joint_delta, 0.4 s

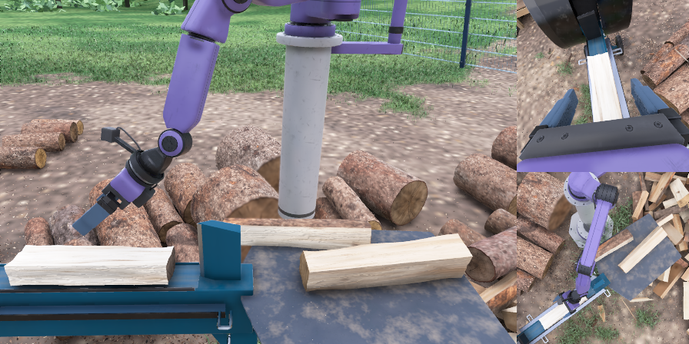R joints -18 71 92 68 -129 34 -14, 380 -447 699, 3 -75 -66, -100 4 -9, 94. Camera 988 -161 1091, -89 4 -45, 3 100 2

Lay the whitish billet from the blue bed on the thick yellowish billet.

R542456553430497497476500
